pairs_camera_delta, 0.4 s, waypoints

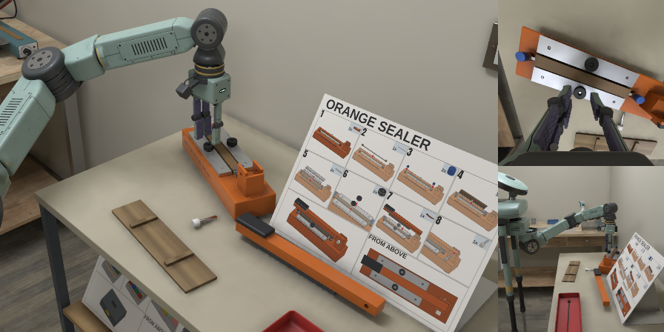R -90 -75 1382, -4 85 53, 70 40 -59, 32. Base. Camera 1630, 3 -84 -53

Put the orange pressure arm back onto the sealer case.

position x=+31 y=-23 z=-68 rotation rx=-0.4 ry=-9.4 rz=-6.0 grip=+12 | base forward=+0 left=+0 turn_left=+0.0
